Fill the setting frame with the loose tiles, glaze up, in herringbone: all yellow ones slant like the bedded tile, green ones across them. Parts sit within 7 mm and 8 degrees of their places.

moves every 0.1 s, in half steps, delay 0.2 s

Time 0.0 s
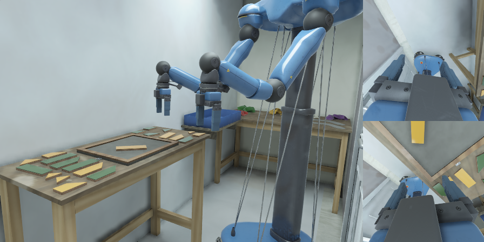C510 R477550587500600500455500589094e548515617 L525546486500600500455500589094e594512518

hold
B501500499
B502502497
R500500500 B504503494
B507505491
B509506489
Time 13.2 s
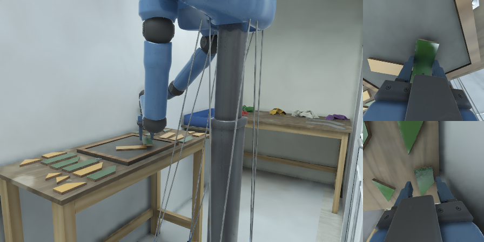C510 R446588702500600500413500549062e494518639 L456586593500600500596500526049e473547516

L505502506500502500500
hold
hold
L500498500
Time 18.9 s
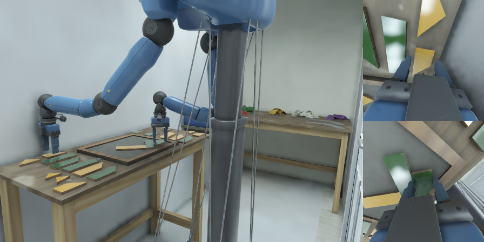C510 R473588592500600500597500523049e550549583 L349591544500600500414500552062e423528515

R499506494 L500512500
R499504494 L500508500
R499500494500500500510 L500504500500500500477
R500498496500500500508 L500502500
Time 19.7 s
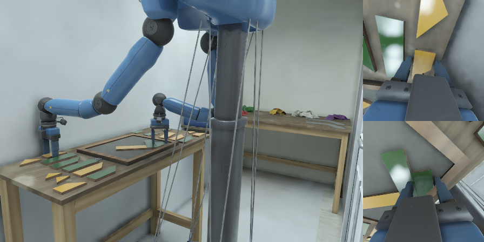C510 R473590590500600500597500523059e550549584 L349594544500600500415500553052e423528516

L500498500
R501496502 L502492499
R502490504500502500505 L502482499
R501484511 L504472503
R500480522500504500500 L511466508500502500500
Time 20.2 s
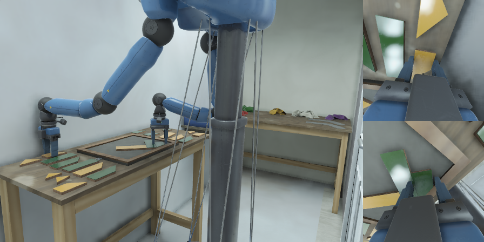C510 R473590590500600500597500523057e550549583 L349594544500600500415500553049e423528515

R501478544500510500500 L529466519500506500500
R500480564500514500500 L549470532499510498500
R502488581500516500500 L570480548500514500500
R503494592500518500500 L591490562500520500500
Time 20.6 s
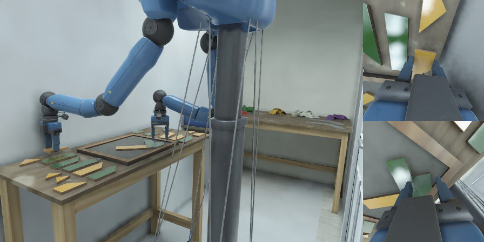C510 R473586596500600500598500519062e548549583 L352587546500600500416500554049e426530516

R502498595502520499500 L602496568499522498500
R502500595502520499500 L604498571499522498500
R503500597503520501500 L606500571500522500500
R503500597503520501500 L606500571500522500500
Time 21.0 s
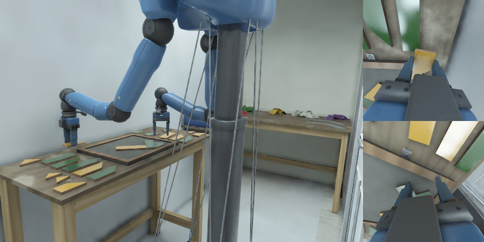C510 R473584615500600499600500505062e542550582 L371584559500600500424500565049e438537518

R502500595502520499500 L606500571502522499500
R502500595502520499500 L606500571501522497500
R501498598502520499500 L604500571499524498500
R501498598500520500500 L604500571500524500500
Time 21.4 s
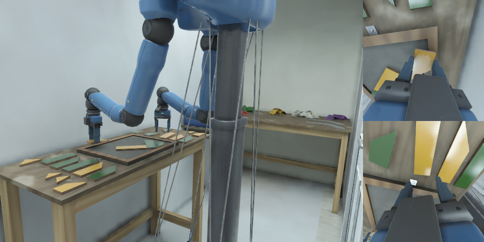C510 R474584639500600500599500488062e530549591 L397584576500600500438500579049e453542521

R500500596500520500500 L606500571502522499500
R502500595502520499500 L607500572501522497500
R502500595502520499500 L607500572499522498500
R502500595503520501500 L604500571500522500500
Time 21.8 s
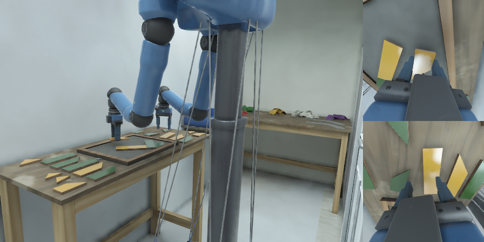C510 R474584660500600499596500473062e522547603 L420584592500600500453500588049e461542526

R503504592503518501500 L601504569502522499500
R502510586500518500500 L594506565502520499500
R500512569500514500500 L579508552502516499500
R500512551503510501500 L559510538502512499500
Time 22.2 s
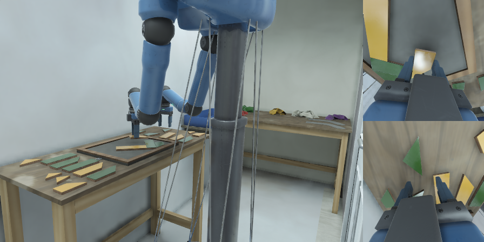C510 R475585679500600500592500461062e518543614 L441585606500600499467500594049e466541531

R501510529503506501500 L533508522500508500500
R499506512502504499500 L514504511
L504500505
R500500500500500500500
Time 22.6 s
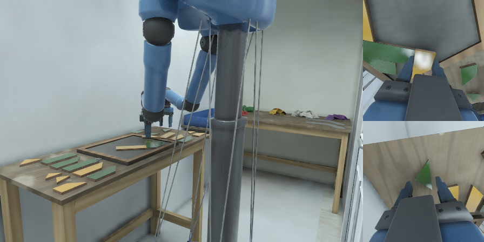C510 R475588691500600500588500453062e515539622 L454587615499600499476500597049e470539537

hold
hold
R499502498 L499500498500502500500
R499504498
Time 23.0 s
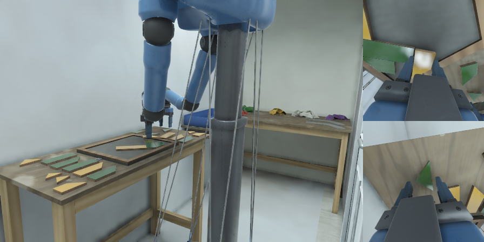C510 R475588691500600500588500452062e515538623 L455587615500600500477500597049e470538537

R499508498 L499502498
R500510500 L502504499
R502514499 L502508499
R502514499 L500510500
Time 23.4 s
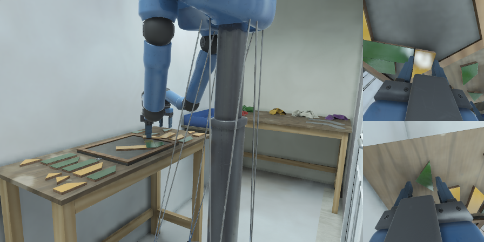C510 R475589691500600500588500452062e515539623 L455588615500600500477500597049e470538537

R500514500 L502508499
R500512500 L504506500
R500508500 L506504499
R500506500500500500477 L506502499500500500510
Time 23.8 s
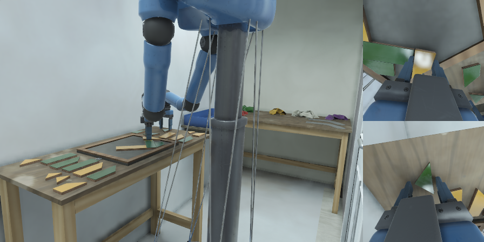C510 R475593691500600500588500452062e515539622 L455590615500600500477500597049e470539537

R500502500 L504500498500500500508
hold
L500498500
hold
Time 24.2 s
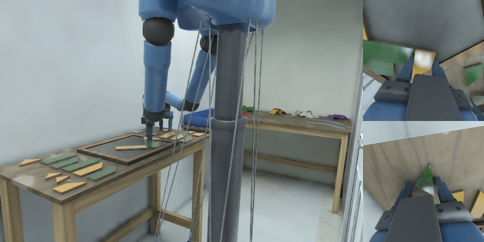C510 R475594691500600500588500452062e515539622 L456590615500600500477500597051e471539537

hold
hold
R500492500 L499496498
R499482498 L496490497500500500505
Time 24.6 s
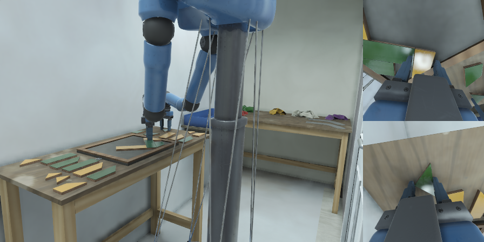C510 R475594691500600500588500452048e515539622 L456590615500600500477500597057e471539537

R497472495 L488484490500498500500
R494466487500498500500 L478478482502496499500
R481466471500496500500 L456478466500492500500
R468470453500492500500 L435482449500488500500
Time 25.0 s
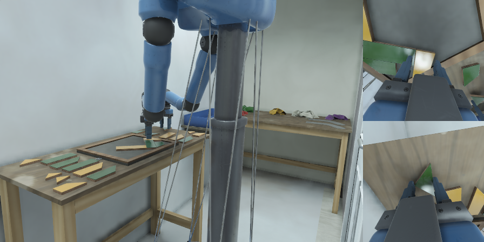C510 R475590690500600500588500452048e515539622 L454588613500600500476500597059e470539536

R450480431500488500500 L420490437500486500500
R439490412500486500500 L412496430499484498500
R432496402500484500500 L407498428500482500500
R430498398498482501500 L406498426498482501500
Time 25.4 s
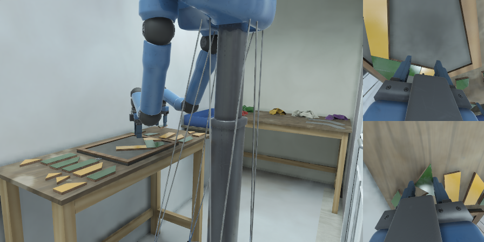C510 R464584676500600501592500460048e513541614 L437584600500600500466500594062e465542527

R429500397498482501500 L406500426498482501500
R429500397500484500500 L407500428500482500500
R429500397500484500500 L407500428500482500500
R429500397498482501500 L406500426498482501500
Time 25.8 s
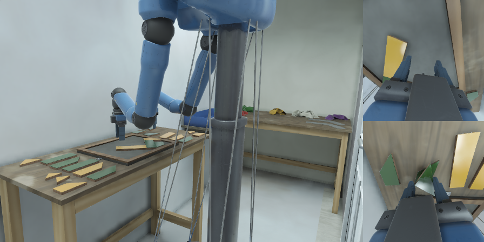C510 R448584653500600501596500473048e510543605 L415584584501600500453500588062e460544520

R429500397498482501500 L406500426499482503500
R427498397498484501500 L406500426499482503500
R427498397498484501500 L405498429498482501500
R428498399500482500500 L405498429500482500500
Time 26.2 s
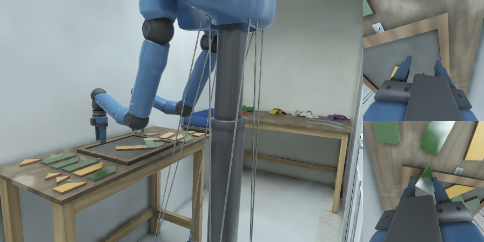C510 R435584633500600501599500484048e506543600 L397584569500600500443500582062e455544517

R429500397500482500500 L406500426500482500500
R429498397498482501500 L406500426498482501500
R429498397498482501500 L407498428499482503500
R428498399498484501500 L407498428499482503500
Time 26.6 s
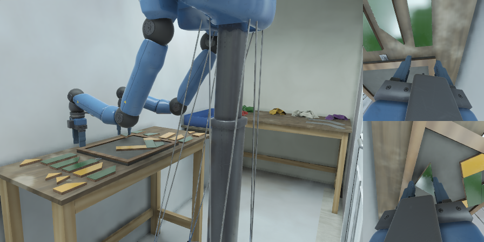C510 R419584610501600501600499497048e497540594 L376584553501600500432501573062e445541514

R428498399498484501500 L407500428501482502500
R428500399498482501500 L407500428500484500500
R431504400501484502500 L410504430498484501500
R435506407501484502500 L416508434499484503500
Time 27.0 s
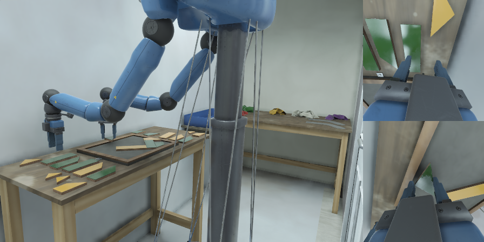C510 R403584587501600500599499511048e484533587 L355585537501600501422500563062e432535511

R448508425498486501500 L432512447501486502500
R462508445498492501500 L450512462500490500500
R478506469499496503500 L470508479498494501500
R489502487 L487504491
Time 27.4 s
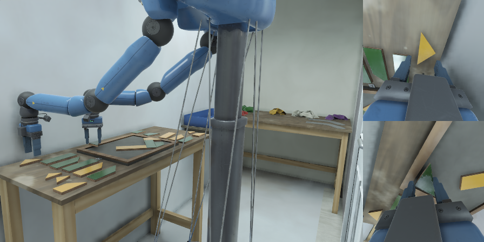C510 R389587567501600500598499522048e467517577 L337587523501600500415501553062e415522507

R499502498500498500500 L497502499
hold
hold
hold
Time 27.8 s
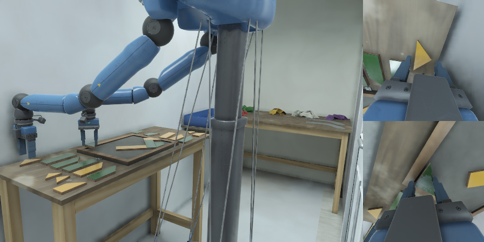C510 R388587565500600500597500523048e466515576 L335588522500600500415500552062e413520507

L500502500
R501502502 L500504500
R501504502 L500508500
R501506502 L502512499
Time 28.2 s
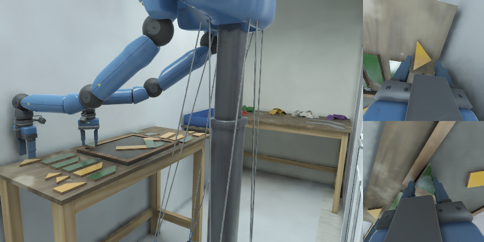C510 R388588566500600500597500523048e466515576 L335589522500600500415500553062e413520507

R500508500 L502514499
R500510500 L500514500
R499510498 L500514500
R497510499 L500512500
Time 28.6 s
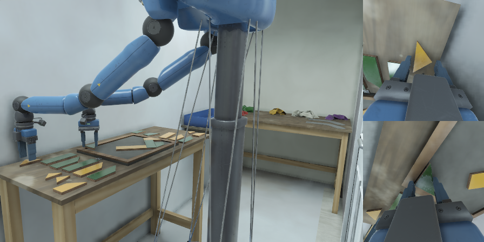C510 R388589566500600500597500523048e465514576 L335592522500600500415500553062e413520507

R497506499 L500508500
R497502499500500500510 L500504500500500500477
R499500498500500500508
hold
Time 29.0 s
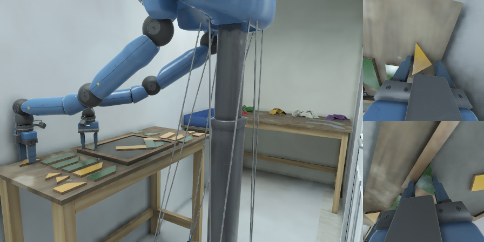C510 R387591566500600500597500523048e464512575 L335594522500600500415500553062e412519507

hold
hold
hold
R500498500
